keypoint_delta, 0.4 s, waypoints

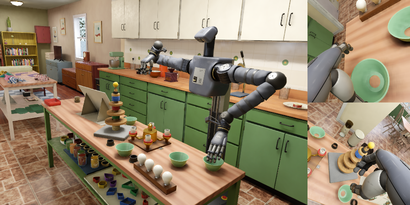R -41 221 1683, 0 100 0, -79 0 -61, 25, tips 15 27 125, 24 66 125, 6 67 125, -10 41 66, -22 39 59. L 347 585 1119, 0 100 0, 55 0 83, 96, tips 15 36 107, 21 -129 108, 4 -129 109, -13 -126 107, -31 -119 91. Base. Camera 663, 1 26 97, 100 -3 0

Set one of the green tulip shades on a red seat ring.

R500500500496500498503500503t500500500i500500500m500500500r500500500l500500500 L498509504501501500500501500t500489509i500513509m500512509r501508507l503501501
